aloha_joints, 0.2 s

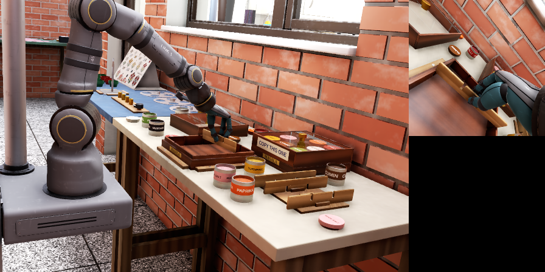R joints 23 0 32 126 -22 14 28, 485 62 854, 9 0 -100, 100 2 9, 1, tips 13 33 104, 18 46 106, 3 46 105. Torso joints 400. Base. Camera -149 -1016 1175, 46 85 -25, 89 -45 9
[0.399, -0.007, 0.553, 2.191, -0.386, 0.241, 0.482, 0.01, 0.013, 0.033, 0.104, 0.018, 0.046, 0.106, 0.003, 0.046, 0.105, 0.400, 0.000, 0.000, 0.000]

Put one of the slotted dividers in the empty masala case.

[0.401, -0.012, 0.548, 2.206, -0.341, 0.223, 0.442, 0.00, 0.015, 0.043, 0.100, 0.018, 0.039, 0.104, 0.003, 0.042, 0.103, 0.400, 0.000, 0.000, 0.000]
